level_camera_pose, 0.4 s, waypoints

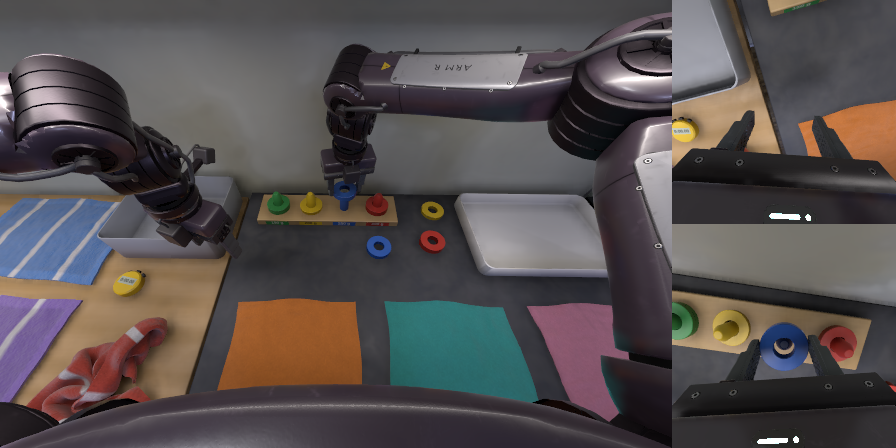R 22 430 444, -3 98 17, 98 0 21, 59. L -224 390 252, 3 100 9, 94 0 -34, 73. Base. Head 0 52. Camera 522, 0 79 61, 100 0 0
R506607361497598517598500521059 L444598313503600509594500466073 B500500500 E500500

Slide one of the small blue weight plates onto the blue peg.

R506608361496598518598500521049 L444597313503600509594500466073 E499500
